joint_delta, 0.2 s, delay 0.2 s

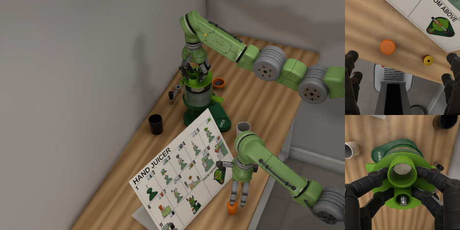R joints 16 59 32 23 117 151 115, 662 -370 279, 0 0 -100, 97 -25 0, 34, tips 18 -25 146, 18 25 146, -18 19 146, -18 -19 146. L joints -23 -28 86 60 128 140 -115, 456 28 146, 13 -9 -99, 8 -99 10, 126, tips 18 74 147, 18 -74 147, -18 -74 147, -18 74 147. Torso joints 764. Base. Camera 393 993 1572, 18 -65 -74, -98 -19 -8

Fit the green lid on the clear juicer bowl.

R500475481537515482520485t500510497i500484495m500484495r500516494 L500498500502502498501500 B500500500
